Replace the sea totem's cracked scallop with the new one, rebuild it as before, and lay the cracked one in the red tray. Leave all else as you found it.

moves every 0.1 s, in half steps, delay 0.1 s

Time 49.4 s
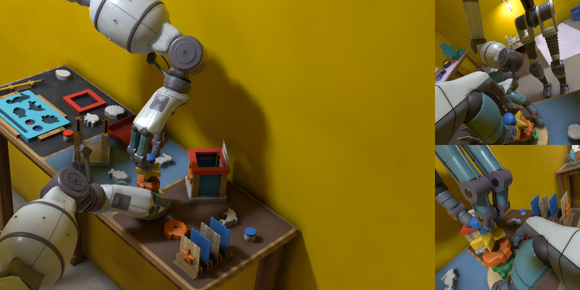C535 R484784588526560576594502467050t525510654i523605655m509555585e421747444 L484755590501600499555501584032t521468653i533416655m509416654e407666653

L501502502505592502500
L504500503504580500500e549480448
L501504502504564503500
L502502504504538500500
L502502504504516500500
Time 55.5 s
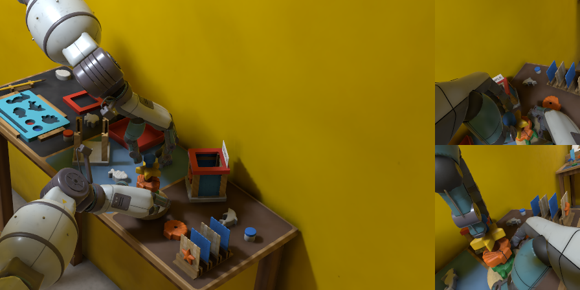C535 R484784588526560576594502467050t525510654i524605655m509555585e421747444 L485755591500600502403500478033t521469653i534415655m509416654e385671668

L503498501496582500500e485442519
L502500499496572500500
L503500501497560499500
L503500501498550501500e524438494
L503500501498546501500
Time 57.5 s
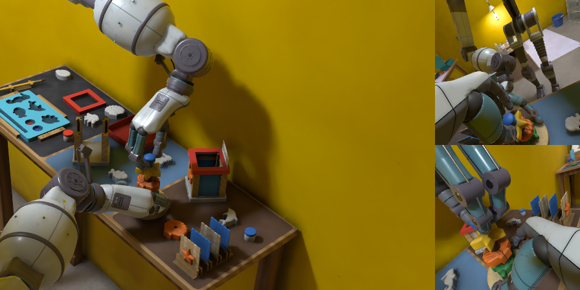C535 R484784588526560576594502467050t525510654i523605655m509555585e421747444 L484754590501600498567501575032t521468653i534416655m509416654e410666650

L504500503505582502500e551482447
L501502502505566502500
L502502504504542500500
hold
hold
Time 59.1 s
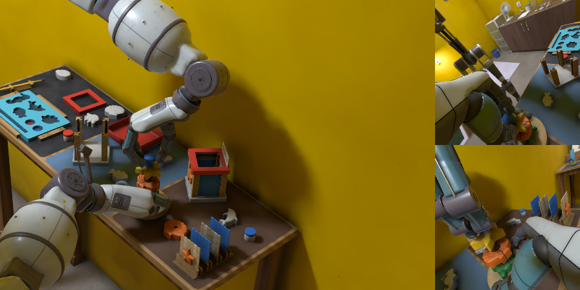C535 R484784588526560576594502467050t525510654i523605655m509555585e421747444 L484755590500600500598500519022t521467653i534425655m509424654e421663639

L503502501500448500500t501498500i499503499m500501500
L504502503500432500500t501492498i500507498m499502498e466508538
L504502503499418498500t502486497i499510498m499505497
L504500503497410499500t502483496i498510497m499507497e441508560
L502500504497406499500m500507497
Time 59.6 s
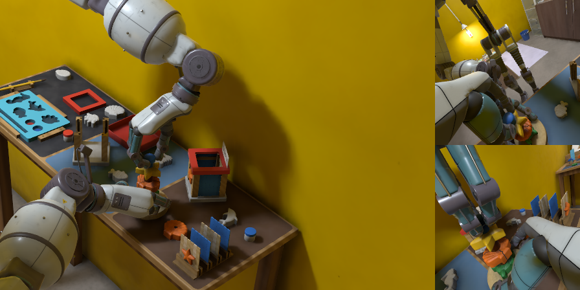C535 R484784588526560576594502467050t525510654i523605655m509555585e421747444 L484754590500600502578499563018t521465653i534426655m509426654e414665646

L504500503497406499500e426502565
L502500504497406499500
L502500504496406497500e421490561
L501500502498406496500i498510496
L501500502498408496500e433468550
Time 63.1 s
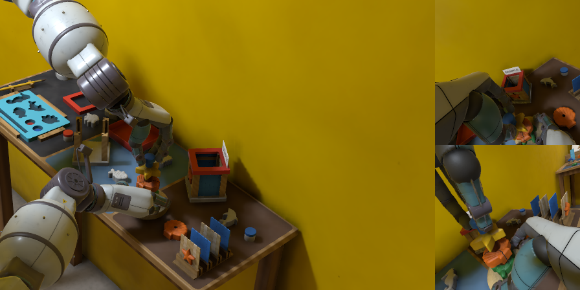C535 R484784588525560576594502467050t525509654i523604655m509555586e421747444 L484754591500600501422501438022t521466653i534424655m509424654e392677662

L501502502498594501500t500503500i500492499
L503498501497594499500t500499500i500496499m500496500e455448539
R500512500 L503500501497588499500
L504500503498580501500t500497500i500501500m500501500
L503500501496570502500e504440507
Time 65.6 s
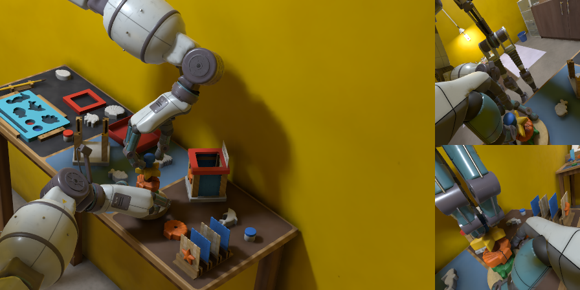C535 R484784588526560576594502467050t525510654i523605655m509555586e421748444 L484754590501600499589500546031t521468653i534416654m509416654e417665644

L502500504505536502500
hold
hold
L504502503502500499500
Lt500499500m500501500
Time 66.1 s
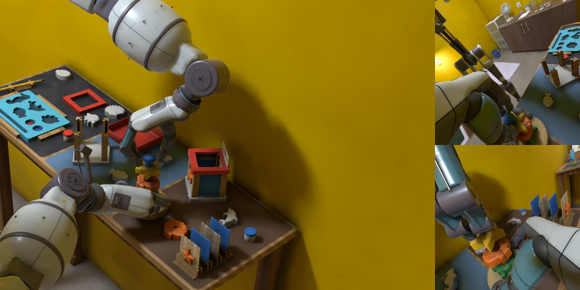C535 R484784588526560576594502467050t525510654i523605655m509555586e421747444 L484754590500600500598500519031t521468653i534416654m509416654e421663639

Lt500495500i500504500m500505500
L502502504
Lt500496500i500504500m500505500
L501504502t500501500i500504500m500505500
Li500504500m500505500
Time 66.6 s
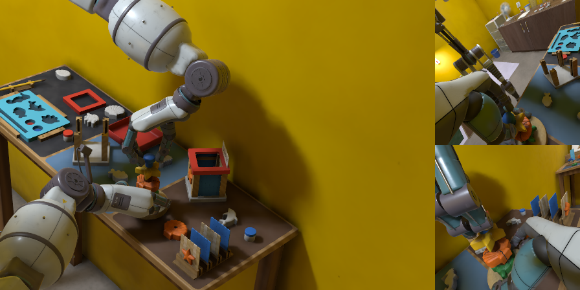C535 R484784588525560576594502467050t525510654i523605655m509555586e421747444 L484754590500600501598500519023t521465653i534420654m509421654e421663639

Li500504500m500505500
L501500502500486500500i500505500m500500499
L503500501500470500500t501495499i500501500m500501499e488502515
L504502503500450500500t501489498i499502499m500504498
L504502503497434499500t502484496i499505498m499507498e466510538
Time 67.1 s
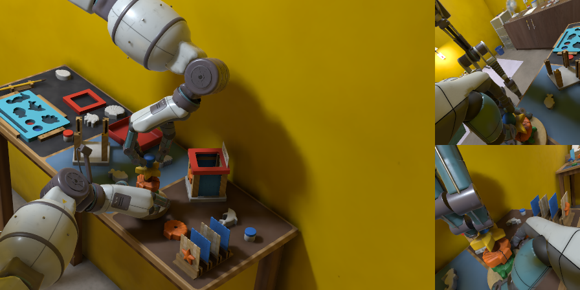C535 R484784588525560576594502467050t525510654i523605655m509555586e421747444 L484754590500600501596500529021t521466653i534425655m509425654e420664640

L501502502497420499500t501488497i499505498
L501502502497410499500t501488497i499506498e441510560
L501502502497406499500t502486496i498507497m500507497
L501500502497406499500t502485496e427502567
L501500502497406499500
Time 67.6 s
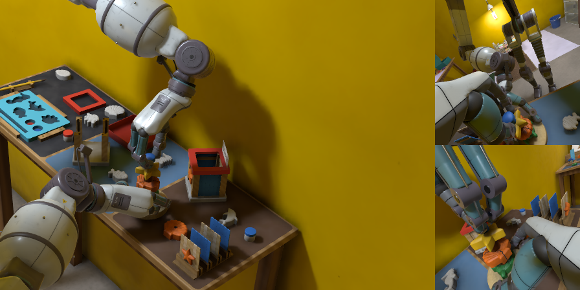C535 R484784588525560576594502467050t525510654i523605655m509555586e421747444 L485754590500600501554499584017t521463653i534424654m508426654e408666653

L501500502497406499500e421490561
L501500502496406497500
L501500502498408496500e433470550
L501500502496420497500
L501500502498434496500e468458525
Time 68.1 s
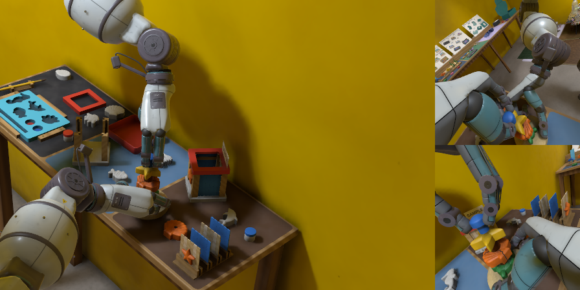C535 R484784588525560576594502467050t525510654i523605655m509555586e421747444 L485754591499600502474498597017t521463653i533424654m509426654e390662667

L501500502499442498500e485440514
L500500500499446498500
L500500500499450498500e493466508
R500514500 L500500500499454498500e481506512
R500514500 L500500500497454499500e471540513
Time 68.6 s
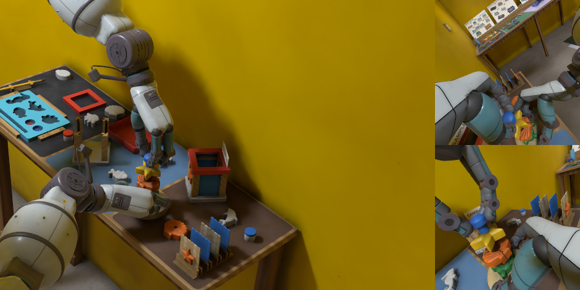C535 R484784588525560576594502467050t525510654i523605655m509555586e421747444 L485754591500600501429499570017t521463653i533424654m509426654e386650671

L500500500500450500500e467554510
L500500500500446500500
R500512500 L500500500500442500500
L501500502499432498500t501486496
L501500502501418497500e506556486
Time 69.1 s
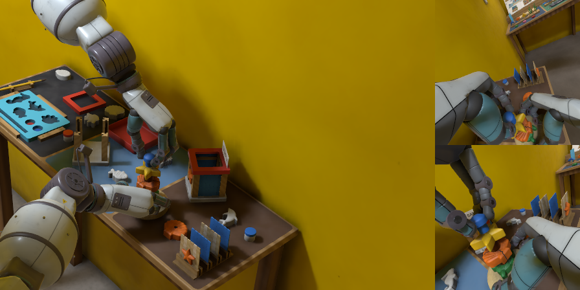C535 R484784588525560576594502467050t525510654i523605655m509555586e421747444 L485754591499600500405499532017t521463653i533424654m509426654e380662673

L501498502502410499500
L503498501502406499500
L503498501502406499500e556548456
L501498502503406501500
L501498502503414501500e564538445
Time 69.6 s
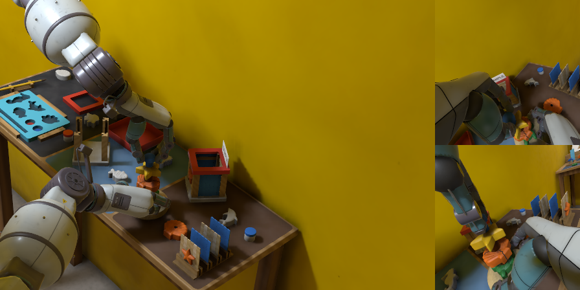C535 R484784588525560576594502467050t525510654i523605655m509555586e421747444 L484754591501600499410500456017t521463653i533424654m509426654e386676666

L500498500503428501500
L500498500504450503500
hold
R499514498
L499500503501500502500
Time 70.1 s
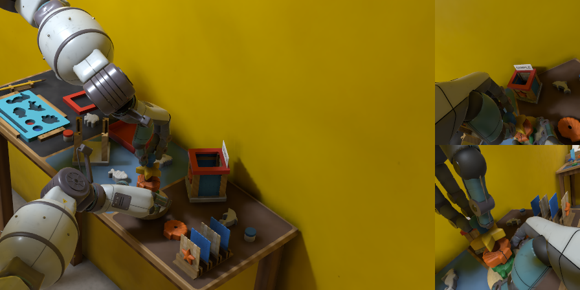C535 R485784588525560576594502467050t525510654i523605655m509555586e421747444 L484754591501600500445500417017t521463653i533424654m509426654e396683656

hold
L500500500500500500500
hold
hold
L501500502
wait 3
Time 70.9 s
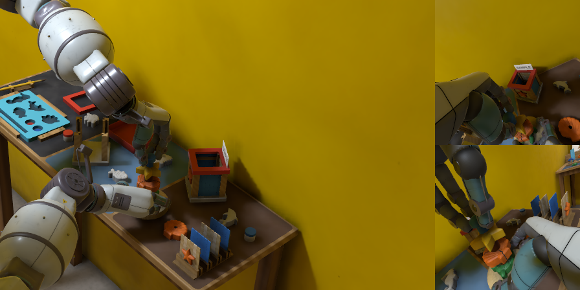C535 R484784588525559576594502467050t525510654i524605655m509555586e421747444 L484754591501600500445501417017t521463653i533424654m509426654e396684656

hold
L501500502500502500500t500490497i500505499m500505498
L501500502500506500500t500497500i500501500m500501500
L501500502501516502500t500501500i500499500m500499500
L501500502501528502500
L501502502500544500500i500499500m500499500
L501502502500560500500t500501500i500499500m500499500e458466542
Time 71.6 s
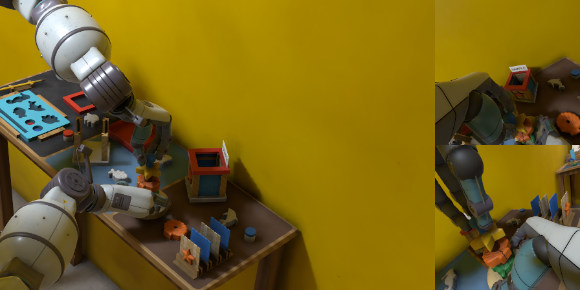C535 R485784588525559576594502467050t525510654i524605655m509555586e421747444 L484754591500600501433501426021t521465653i534422654m509425654e395682658

L503500501498578501500t500503500i500497500m500496500
L503500501498588501500t500505500i499496500m500495500e441452551
Rt493506499m500500501 L503500501497594499500t500503500
L502500499497594499500t501500500i500498500m500495500e453448540
L503500501497586499500t500499500
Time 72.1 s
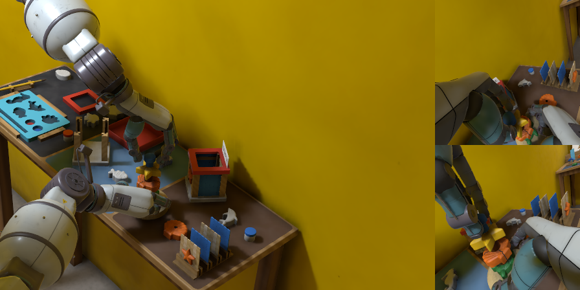C535 R484784588525559576594502467050t525510653i524605655m509555587e421747444 L485754591500600502401500490030t521469653i533418654m509420654e383672669

L503500501498578501500t500499500i501499500
L503500501496570502500m500499500
Rm500500499 L503500501496560502500e514442502
Rt494506500m500500498 L503500501498552501500e527436495
L504498500498548501500
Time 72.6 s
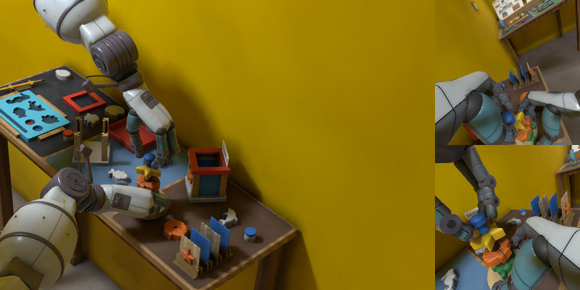C535 R485784588526559576594502467050t525510653i524605655m509555587e421747444 L484754591500600501414499551031t521468653i534417654m509417654e381659673

R499512498m500500498 L503500501498548501500
Rm500500498 L503502501498548501500e521488489
L503500501498548501500
L504500500499548503500
L502504499499556503500e518542486
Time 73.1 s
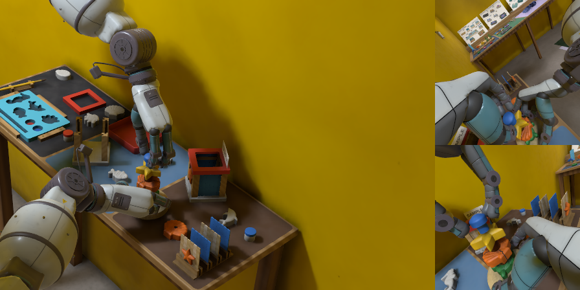C535 R484784588526560576594502467050t525510653i524605655m509555584e421747444 L485754591501600501443500582031t521468653i534417654m509416654e386652670

L502502499500568500500
L502500499500578500500
L502502499501586502500e559530456
L504502498501592502500
L504502498504594503500e580510436
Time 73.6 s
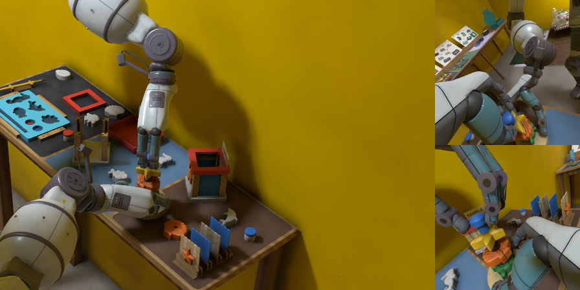C535 R484784588526560576594502467050t525510653i523605655m509555584e421747444 L484754590501600500505500600031t521468653i534417654m509416654e394663664

L502504499504594503500
R499514498 L502500499504596503500e579494430
L500502500504596503500
Rm500500501 L503500501505592502500e568484436
L501502502505586502500
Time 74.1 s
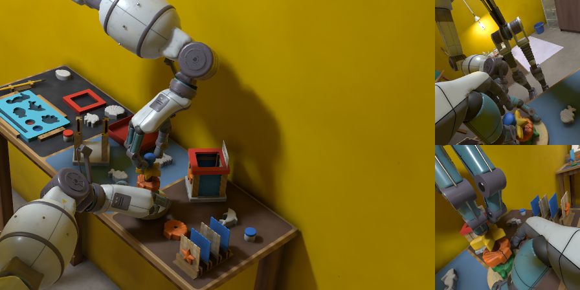C535 R484784588526559576594502467050t525510653i524605655m509555584e421747444 L484754590501600498578500562031t521468653i534417654m509416654e412664649

L501502502504574500500e543484453
L502502504504556500500
R500512500 L502500504504530500500
hold
hold
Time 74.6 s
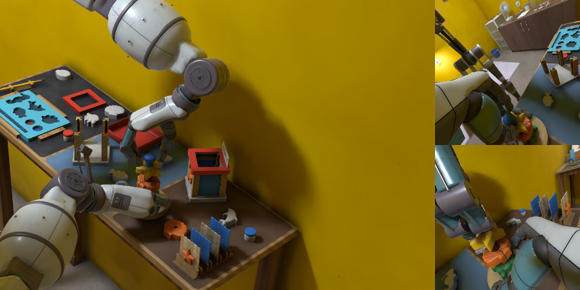C535 R485784588526559576594502467050t525510653i524605655m509555585e421747444 L484754590500600500598500518031t521468653i534417654m509416654e421662639

hold
R499514498
Li500499500
L503502501t500496500i500503500m500504500
Lt500495500m500505500
Li500504500m500505500
Lt500501500i500504500m500505500
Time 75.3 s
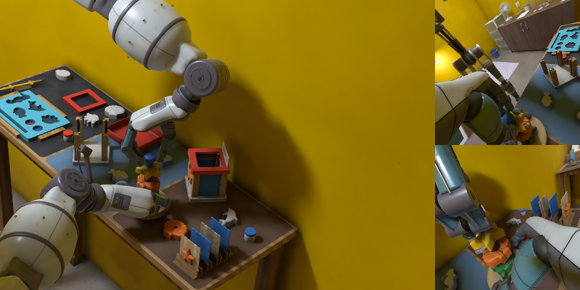C535 R485784588526559576594502467050t525509653i524605655m509555585e421747444 L484754590501600501598499518025t521466653i534419654m509420654e421661639

Li500504500m500505500
Li500504500m500505500
L503502501498488501500i500504500m500505500
L503502501498472501500i500504500m500499500
L504502503500450500500t501497500i499500500m500501499e480506526
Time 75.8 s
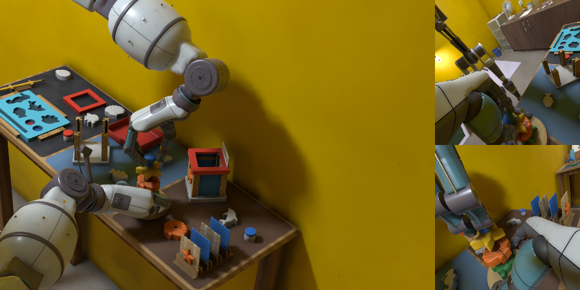C535 R485784588526559576594502467050t525510653i524605655m509555585e421747444 L484754590500600500597500524021t521467653i534425655m509426655e421662639

L503500501500434500500t501491498i499502499m500504498
L503500501498418501500t501485497i499505498m500508497e454508551
L503498501497408499500t501483496i499507498m499509497
L504498503499404498500i499507498e429504568
R498512501 L503498501497402499500i499508498m499510496
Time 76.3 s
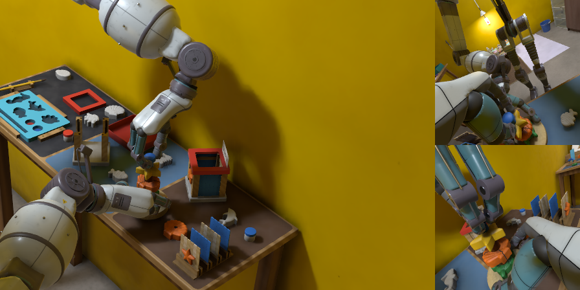C535 R485784588526559576594502467050t525509653i524605655m509555585e421747444 L485754590500600501561499579018t521464653i534425654m509426655e412664649

L503496501497402499500e420494568
L502496504496402497500
R499512498 L502496504498406496500e426474556
L501496502498410496500
L501496502498420496500e453456535
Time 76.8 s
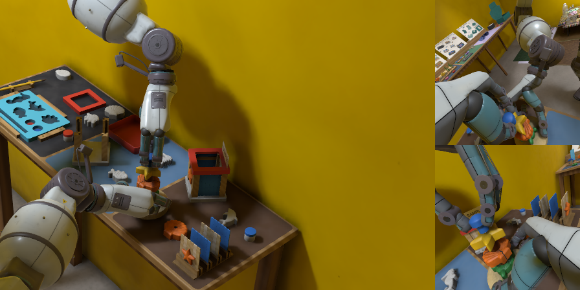C535 R484784588526560576594502467050t525510653i524605655m509555585e421747444 L485754590499600501481498598017t521464653i534426655m508427655e394662665

L501498502496436497500
R499514498 L500498500499448498500e490442512
L501498502499452498500e502430504
L500498500499454498500e504438500
L498496501500456500500e494474505
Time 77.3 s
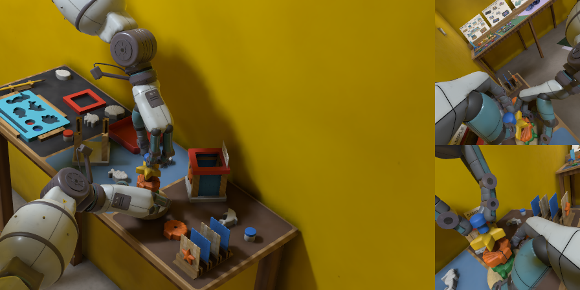C535 R485784588526559576594502467050t525509653i523605655m509555585e421747444 L485754591500600500433499575016t521463653i535425655m508427654e388649670

L498498501500458500500e480514510
L500496500499458498500e470546516
L500496500499456498500e464564514
L500498500500448500500
L500496500502438499500
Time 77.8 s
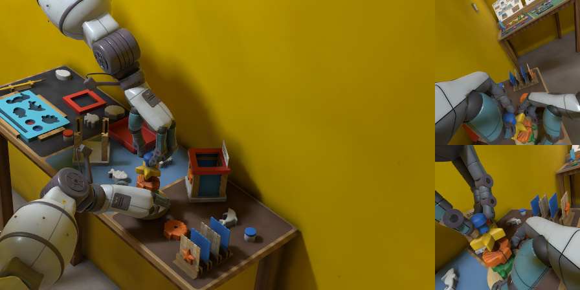C535 R484784588526560576594502467050t525509653i524605655m509555585e421747444 L485754591499600500410499544016t521463653i534425655m508427655e383653672

L501496502502432499500
L501496502501434497500
R500512500 L503496501501442497500
L500498500502464499500i498509497m500507497
hold
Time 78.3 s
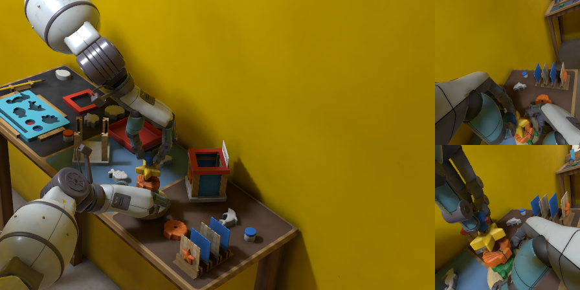C535 R484784588526560576594502467050t525509653i523605655m509555585e421747444 L485753591500600499400500491016t521463653i534426655m508428654e381666671

R500514500 L503500501502498499500
Lt501490498i498506498m500505498
hold
R500512500t496504500i499496500 L503498501t501491497
R500504500500500500500t499501500i500499500 L502486499m500504499e504486503
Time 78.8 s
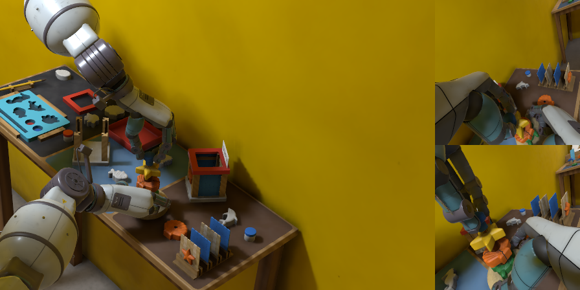C535 R484784588526560576594502467050t525509653i523605655m509555585e421747444 L485753591500600500401500488017t521464653i534426655m508428654e382668670

R499496498t500499500i500501500 L501472502t500492498i499505498
R498484492 L504466516501506502500
R494472485t500499500i500501500 L505474531501514502500
R486462464t499500500i499502500m500500502e504486460 L507500548500524500500
R477454447500502500500t498500500m500500505e499484446 L508534559500530500500m501503498
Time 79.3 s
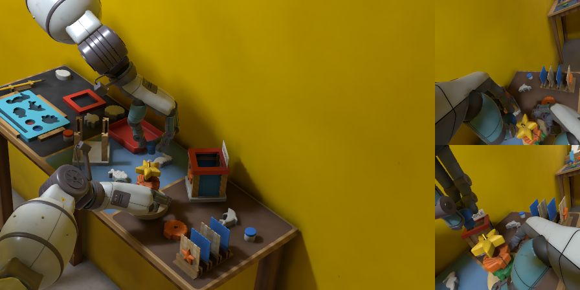C535 R484780586526559576594502467051t525508653i524606655m509555585e421747442 L486746595500600501400500495017t521464653i534426654m508428655e380663672

R474444453500514500500t497500500i498501500m500500506e486498469 L509558561498534501500t501491498
R473438473499526498500m500500505e474516511 L510566554498534501500t501490497m500504498
R473436496499534498500e467530550 L507574548500534500500t501488497i498506498
R476440510499536498500m500500502e467536576 L505580545500534500500
R479444515499538498500e467534589 L504582538498532501500t501489498m500505498
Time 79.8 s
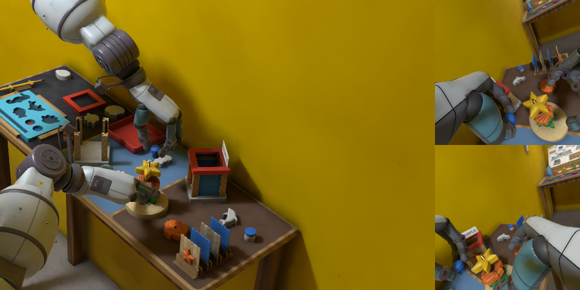C535 R478764577539559570587501450052t522508653i521607655m509554592e417748439 L488762609500600501403500525017t521464653i534425654m509428654e375661675

R482450514499536498500e472528591 L506582533498528501500
R486458512499528498500e479518576 L505574522499520498500
R490474507500520500500e485512555 L501572511500510500500
R496486505500512500500 L500552504500504500500
L499534503t501491498i499505499m500504499
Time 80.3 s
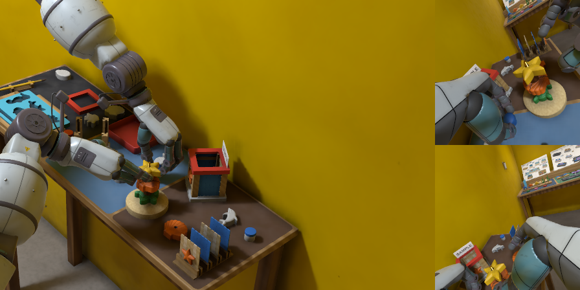C535 R475754579555559558572500431052t522508653i521607655m509554593e411754458 L489781615500600500409500542017t521464653i533425654m509428654e381664672

R500500500 L499516498t501493498m500503499
L499506498
hold
hold
hold
hold
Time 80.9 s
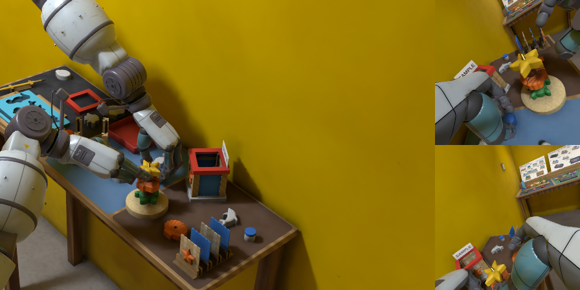C535 R475754580556560558572500430052t522508653i521607655m509554593e411754459 L489784615500600500410500543018t521465653i533425655m509428655e382666671

L500502500
L500504500
L499506498
L499508498
L500508500
L501506502
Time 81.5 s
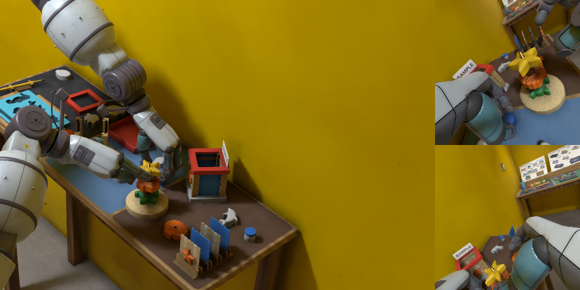C535 R475754580556560558572500430052t522508653i521607655m509554593e411754459 L489785615500600500409500543018t521465653i533425655m509428655e382667671

L500500500t501491498
hold
hold
hold
hold
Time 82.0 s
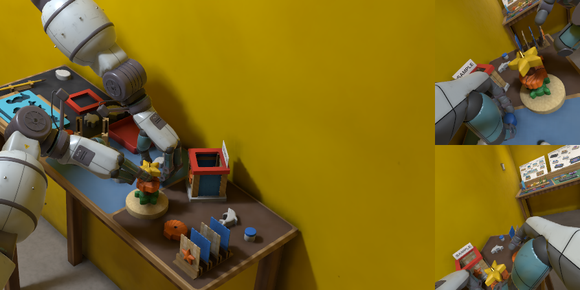C535 R475754580556560558572500430052t522508653i521607655m509554593e411754459 L489785615500600500409500543018t521465653i533425655m509428655e382667671

hold
R509508509t499502500i500498500 L500500500t500494499i500503499m500502499
R518518518500498500500t499506500i500494500 Lt500499500i500501500m500501500
R527528527t500509500i500491500 Lt500501500i500499500m500499500
R529530530500498500500t500510500i500490500
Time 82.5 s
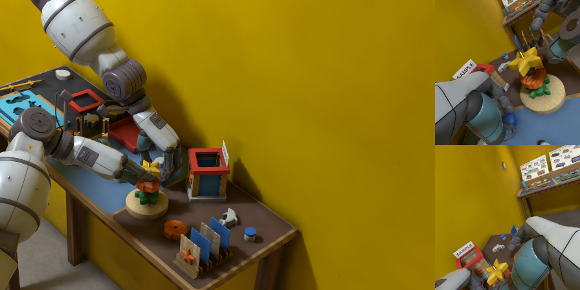C535 R477756582556560558572500431046t521512653i521603655m509554593e411754461 L489785615500600500409500543019t521466653i534425655m509427655e382667671

R525526527t500500499i500499500e514496518 Lt500501500i500499500m500499500
R518520518500498500500t500504500i500495500m500500499 L500498500i500499500m500498500
R509510509t500501500i500497500m499500500 L500488500t500504500i500496500m500496500
Rt500504500i500496500 L500474500t501507500i500491500m500490500
Rt500499500i500499500m500500501 L500456500t501507500i500490500m500488500
